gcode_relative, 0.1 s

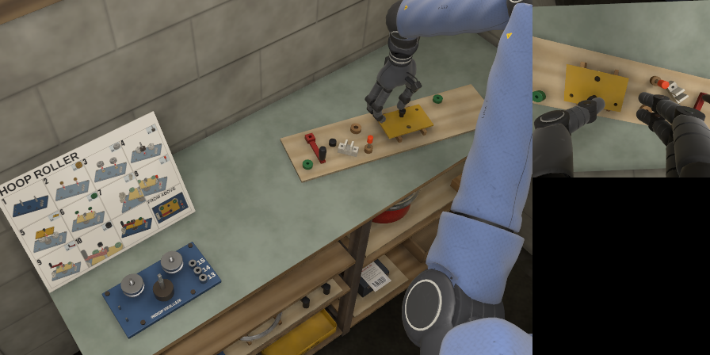R 16 -1022 110, 0 1 -100, 88 47 1, 54, tips 0 -39 177, 15 38 178, -15 37 178. Base. Camera 376 228 1407, 0 -62 -79, -100 2 -2

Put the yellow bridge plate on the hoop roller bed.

G91 G1 X-15.6 Y-13.0 Z-4.1 A-0.1 B-0.2 C-2.7 S53.7
